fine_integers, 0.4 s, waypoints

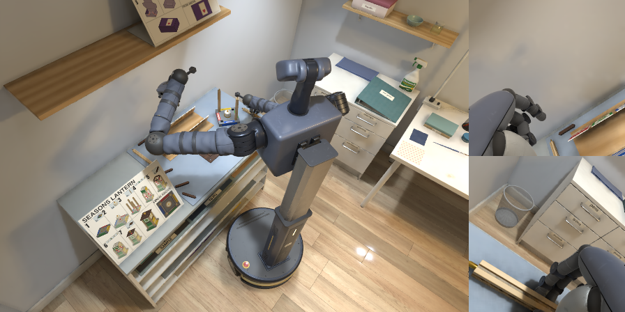R 621 -201 25, 0 0 -100, 38 -93 0, 10, tips 14 30 124, 23 55 125, 5 56 125, -9 40 60, -20 39 55. L 560 350 405, 0 0 -100, -91 -42 0, 54, tips 15 1 124, 15 -94 125, 6 -43 75, -10 -40 66, -21 -39 60. Base. Camera -554 613 1415, 52 -31 -79, -46 -89 4
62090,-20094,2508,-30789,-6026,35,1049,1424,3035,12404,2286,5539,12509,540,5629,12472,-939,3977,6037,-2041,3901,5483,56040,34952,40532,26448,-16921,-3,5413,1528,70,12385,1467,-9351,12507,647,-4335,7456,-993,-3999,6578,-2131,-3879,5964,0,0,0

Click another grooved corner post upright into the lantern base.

62124,-20067,6815,-30781,-6062,-22,0,1615,4375,12015,2228,4767,12245,572,4988,12191,-1036,4074,5703,-2071,3966,5213,56067,34973,40552,26522,-16809,-4,5400,1534,82,12372,1477,-9492,12506,650,-4363,7287,-1001,-4013,6571,-2101,-3886,5917,-1,0,12
